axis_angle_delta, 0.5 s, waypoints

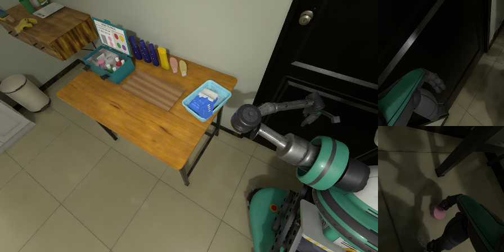R 219 -321 58, -21 20 -96, 50 -82 -28, 85, tips 15 -3 125, 24 97 125, 7 97 125, -10 40 66, -22 39 59. L 451 237 700, -16 5 -99, -89 43 16, 29, tips 15 -24 124, 24 -69 126, 7 -68 125, -10 -40 66, -21 -39 60. Base. Camera -263 464 1528, 41 32 -86, 52 -85 -7

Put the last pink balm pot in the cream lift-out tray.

right position: 0.0 -0.1 -0.1; rotation: -0.56 0.66 0.49 0.1; gripper: 8.5; thumb: 0.0 0.0 0.0; index: 0.0 0.0 0.0; middle: 0.0 0.0 0.0; ring: 0.0 0.0 0.0; little: 0.0 0.0 0.0
left position: 0.0 0.0 0.0; gripper: 2.9; thumb: 0.0 0.0 -0.1; index: 0.0 0.0 0.0; middle: 0.0 0.0 0.0; ring: 0.0 0.0 0.0; little: 0.0 0.0 0.0
base: 0.0 0.0 0.0
